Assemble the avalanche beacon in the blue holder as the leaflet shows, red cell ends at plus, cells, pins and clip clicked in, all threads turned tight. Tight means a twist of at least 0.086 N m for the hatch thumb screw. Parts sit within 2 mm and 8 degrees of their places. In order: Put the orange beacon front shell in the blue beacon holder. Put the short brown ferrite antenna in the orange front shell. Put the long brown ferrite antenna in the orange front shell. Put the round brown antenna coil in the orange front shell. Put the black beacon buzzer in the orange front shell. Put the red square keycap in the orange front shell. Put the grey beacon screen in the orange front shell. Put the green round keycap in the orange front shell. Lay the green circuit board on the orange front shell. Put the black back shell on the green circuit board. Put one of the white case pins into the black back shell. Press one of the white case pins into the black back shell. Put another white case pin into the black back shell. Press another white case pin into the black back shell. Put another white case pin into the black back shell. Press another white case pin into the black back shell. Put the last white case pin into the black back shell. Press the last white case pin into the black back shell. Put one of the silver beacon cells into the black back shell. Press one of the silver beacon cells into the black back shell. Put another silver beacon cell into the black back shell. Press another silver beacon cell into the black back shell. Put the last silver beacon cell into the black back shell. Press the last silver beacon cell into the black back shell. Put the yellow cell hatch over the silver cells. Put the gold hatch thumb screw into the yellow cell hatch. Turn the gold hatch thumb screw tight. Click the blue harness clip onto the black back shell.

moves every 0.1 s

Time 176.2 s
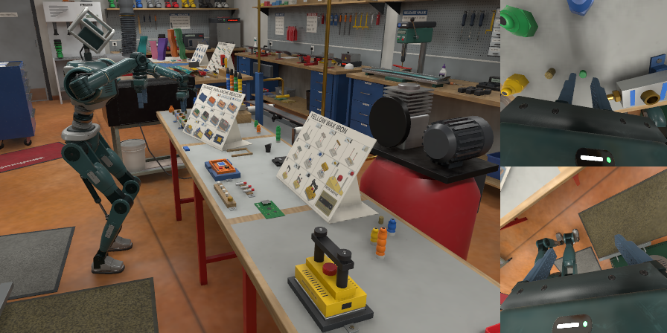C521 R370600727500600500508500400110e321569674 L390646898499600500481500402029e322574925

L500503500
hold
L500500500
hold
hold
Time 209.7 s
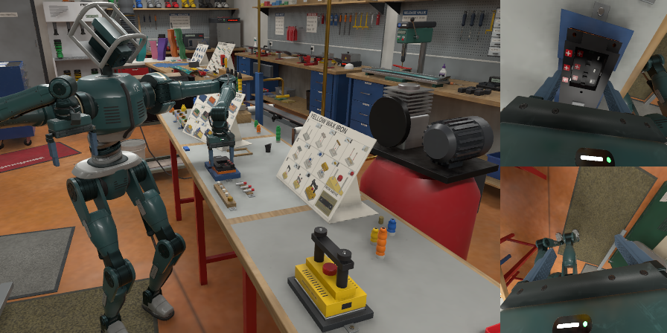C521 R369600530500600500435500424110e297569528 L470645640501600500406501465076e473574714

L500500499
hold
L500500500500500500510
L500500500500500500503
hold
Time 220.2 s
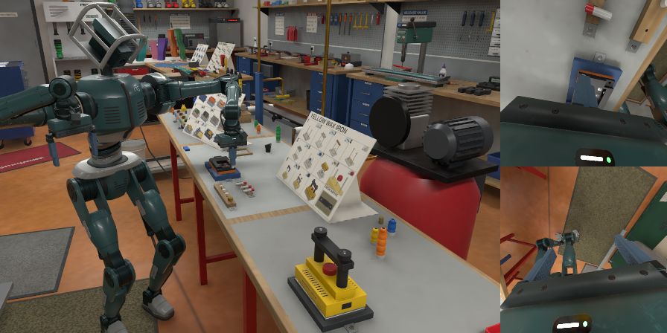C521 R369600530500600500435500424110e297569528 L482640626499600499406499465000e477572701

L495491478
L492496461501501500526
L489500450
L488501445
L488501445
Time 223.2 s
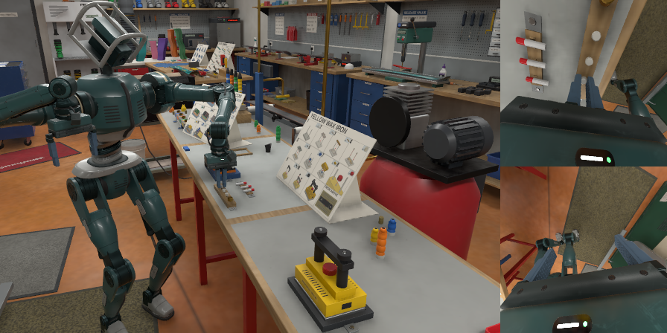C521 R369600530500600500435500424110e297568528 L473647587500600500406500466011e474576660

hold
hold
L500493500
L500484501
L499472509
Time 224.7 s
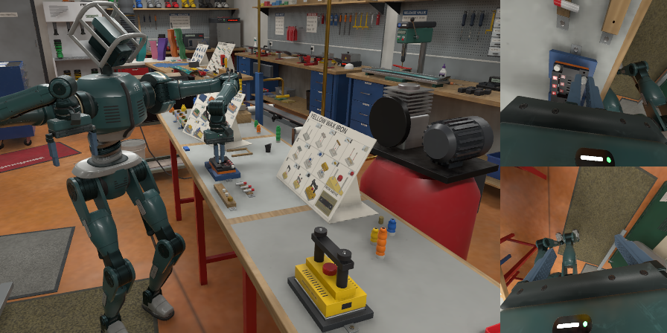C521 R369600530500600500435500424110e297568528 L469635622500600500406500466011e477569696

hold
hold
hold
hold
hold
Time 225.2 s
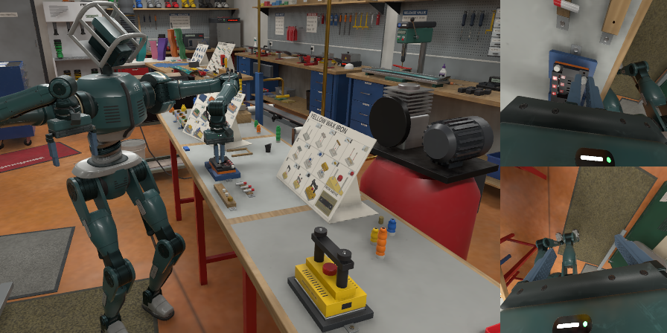C521 R369600530500600500435500424110e297568528 L469635622500600500406500466011e477569696

hold
L499505500500500499500e500499499
L499510500501500498500e500498496
L499511500e500500496
L500509500e501504500
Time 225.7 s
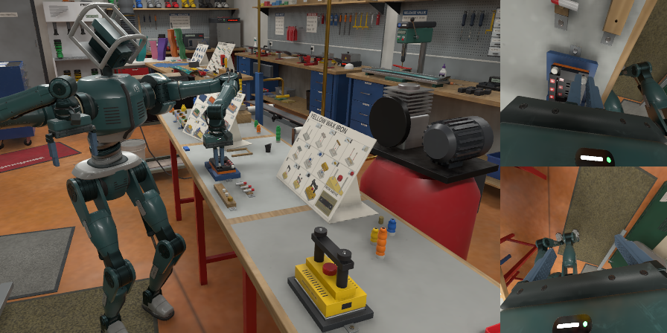C521 R369600530500600500435500424110e298569528 L469639622502600501406502466011e477569695

L500508501
L500507500
L500505500
L500504500
hold
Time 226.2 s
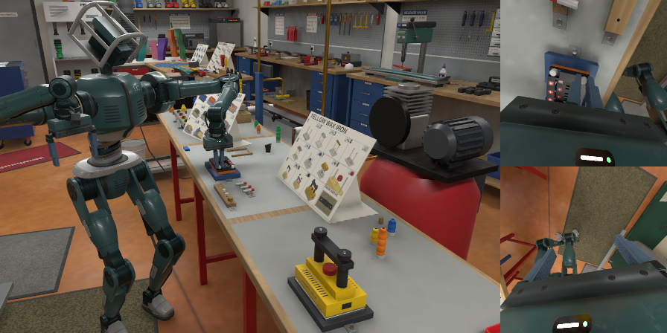C521 R369600530500600500435500424110e297568528 L469641622502600501406502466011e478571694

hold
L500501500500500500510
L500501500500500500505
hold
hold
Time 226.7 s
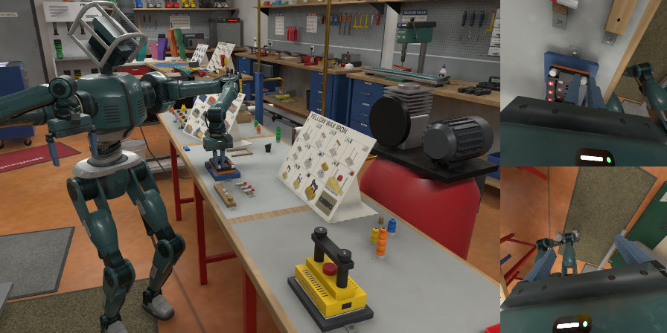C521 R369600530500600500435500424110e297568528 L469642622502600501406502466016e478571694

hold
hold
L500496500
L500492501
L500493501
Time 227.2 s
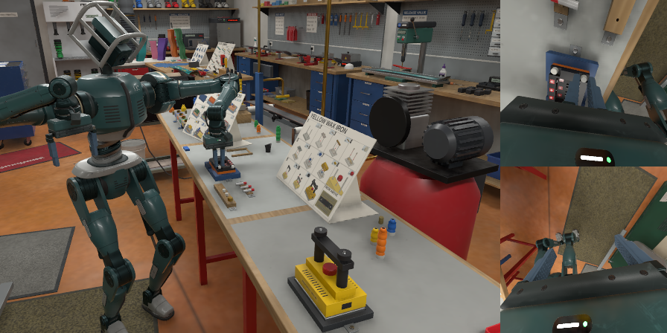C521 R369600530500600500435500424110e297568528 L469639622502600501406502466016e478570695

L500497500
hold
L501500500500500500485
L500500500
L500500500
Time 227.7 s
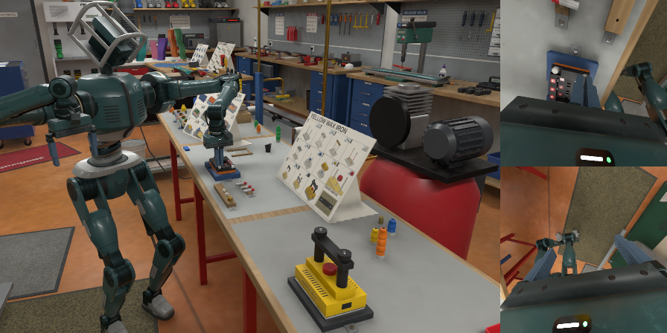C521 R369600530500600500435500424110e297568528 L469639622502600501406502466000e478570695

hold
hold
L500502500
L500504500
L500506500
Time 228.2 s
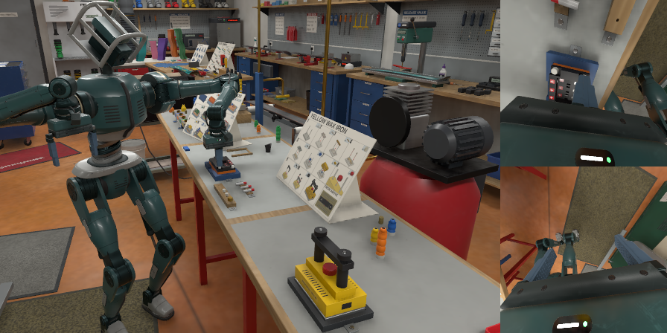C521 R369600530500600500435500424110e297568528 L469640622502600501406502466000e478570695

L500508500
L500510500
L500511500
hold
hold
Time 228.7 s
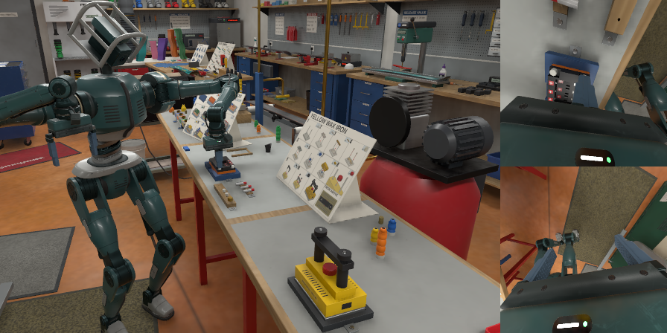C521 R369600530500600500435500424110e297568528 L469641622502600501406503466000e478571694

L500503500
L500499499
L501494496
L502490489
L504491473
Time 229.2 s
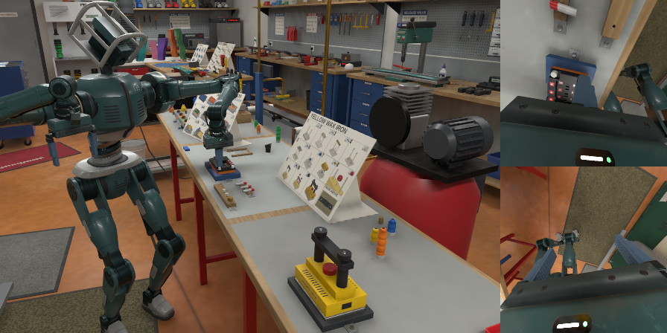C521 R369600530500600500435500424110e297568528 L469638618502600501406502466000e478570693

L507495457500500500526
L509498447500500501500e497498450
L510500443
L510501443499500501500
L508504446
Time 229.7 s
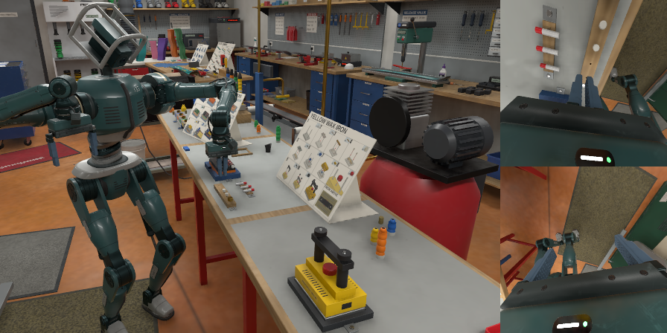C521 R369600530500600500435500424110e298569528 L474638589500600501406500466012e475571666

L507509458
L505511471
L503509485
L501507496
hold
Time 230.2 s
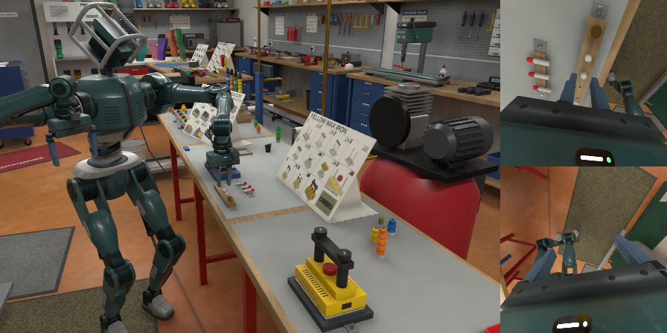C521 R369600530500600500435500424110e297569528 L476642578500600500406500466026e470575652

hold
hold
hold
hold
L500502500
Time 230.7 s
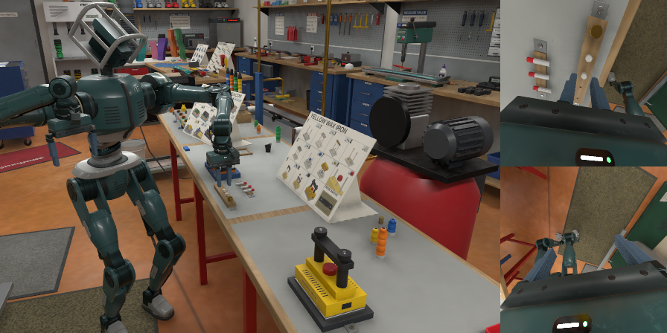C521 R369600530500600500435500424110e297569528 L476642578500600500406500466026e470575652

L500505500
L499509500500500501500
L499511500
L500509500
L500506500
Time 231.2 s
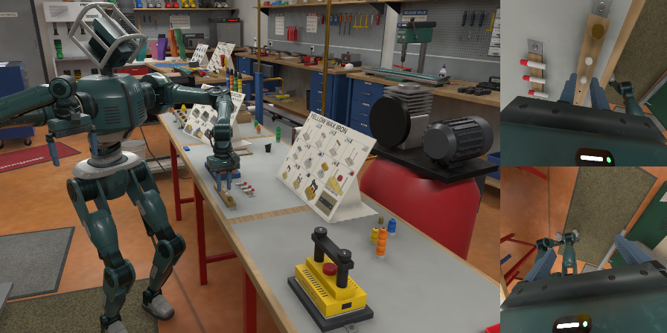C521 R369600530500600500435500424110e297569528 L476647578499600500406500466026e470578652

hold
hold
L500500500500500500474
hold
hold
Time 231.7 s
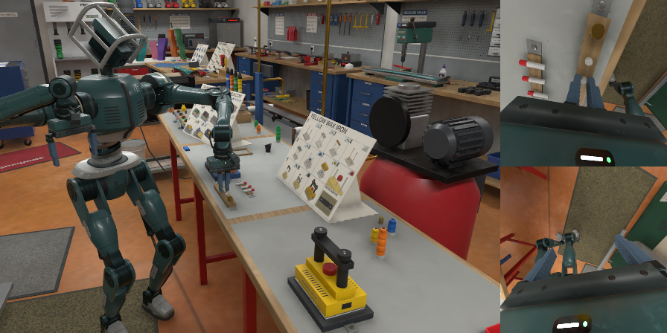C521 R369600530500600500435500424110e297569528 L476647578499600500406500466012e470578652

hold
hold
hold
hold
hold
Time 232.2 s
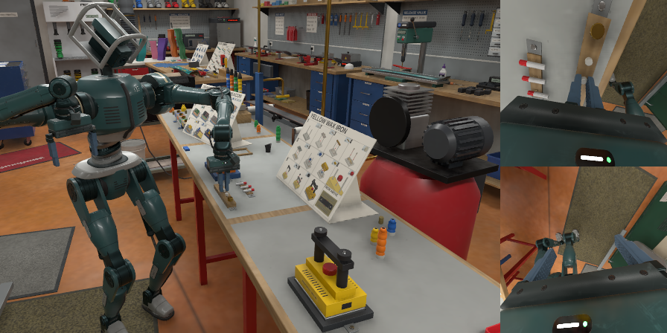C521 R369600530500600500435500424110e297569528 L476647578499600500406500466011e470578652

L500492500
L500482502
L500471514
L499466528
L497472543
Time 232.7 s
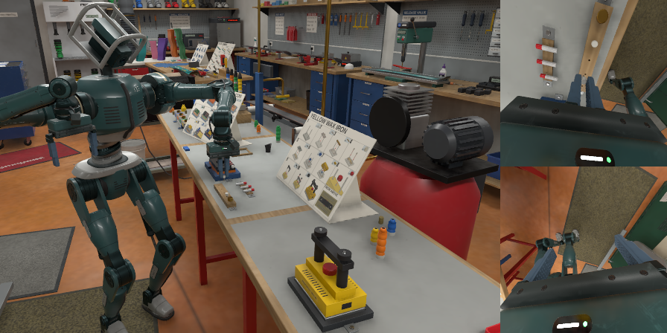C521 R369600530500600500435500424110e297569528 L475634586500600500406500466011e473571659

L496482555
L496490561e510489560
L496495563
L495499563
L495500564
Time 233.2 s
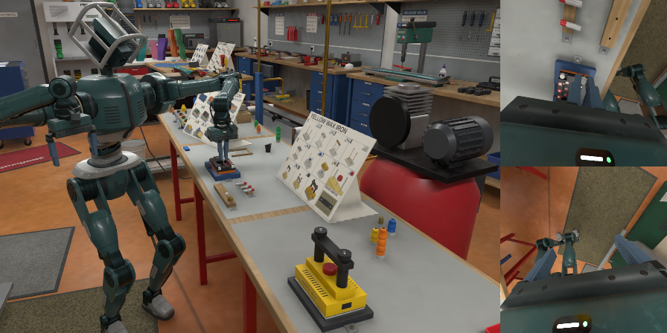C521 R369600530500600500435500424110e297569528 L473630620500600499406500466011e478567692

L496501564
L496502563
L495503561
L495505556
L497509544
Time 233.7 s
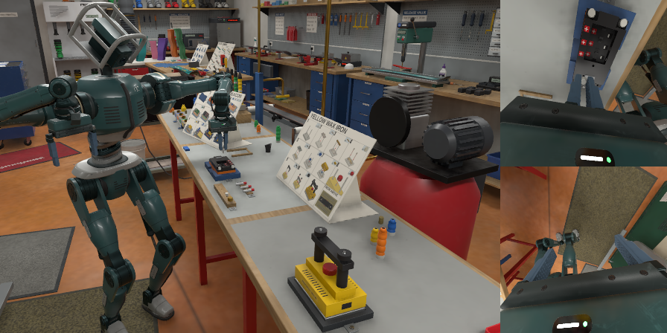C521 R369600530500600500435500424110e297569528 L471632652500600499406500466011e468572725

L498511532
L499510517
L500507505
L500504500
hold
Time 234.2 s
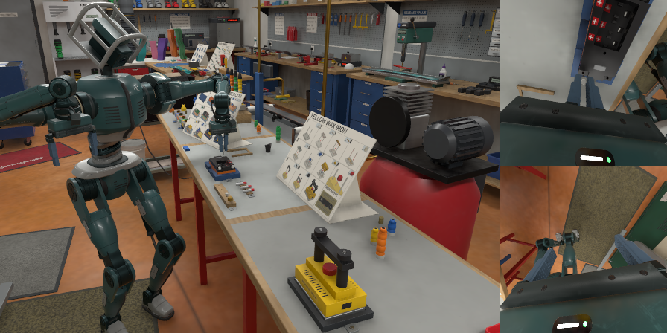C521 R369600530500600500435500424110e297569528 L471636658499600500406500466011e463575733

hold
hold
hold
hold
hold
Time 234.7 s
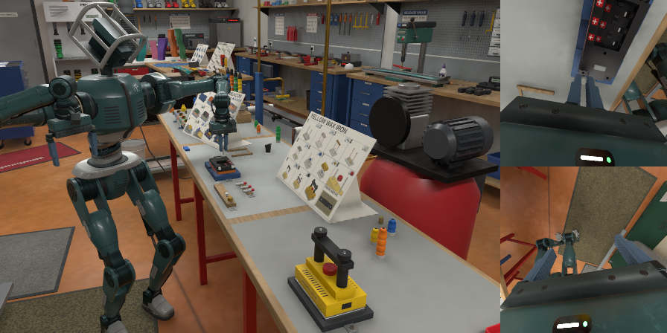C521 R369600530500600500435500424110e297569528 L471636658499600500406500466011e463575733

L500504500499501500500
L501509501
L500511501
L500510500
L500508499
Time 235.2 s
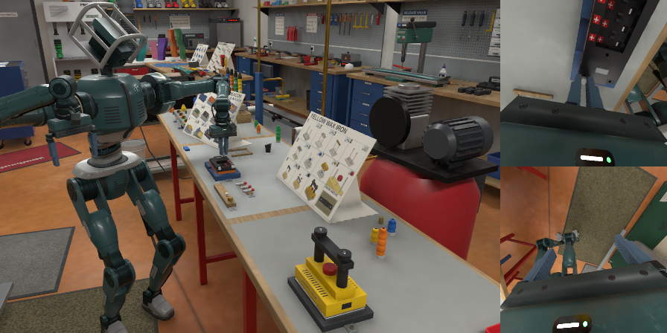C521 R369600530500600500435500424110e297569528 L471640658499600500406499467011e463576733

L500506500
L500505500
hold
hold
L500501500500500500510
